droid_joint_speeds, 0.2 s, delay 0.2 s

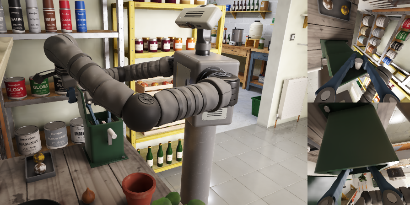R joints 73 33 -70 105 -97 79 118, 454 44 1020, -18 68 -71, -97 -26 -1, 28. L joints 89 35 -65 88 -102 100 41, 569 53 1157, 1 -59 -81, 26 -78 57, 15. Camera 450 990 1452, -20 -92 -33, -98 21 2

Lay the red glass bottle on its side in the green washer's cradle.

[0.00, 0.00, 0.01, 0.01, 0.00, 0.00, 0.01, 0.66, 0.00, 0.00, 0.00, 0.00, 0.00, 0.00, 0.00, 1.00]
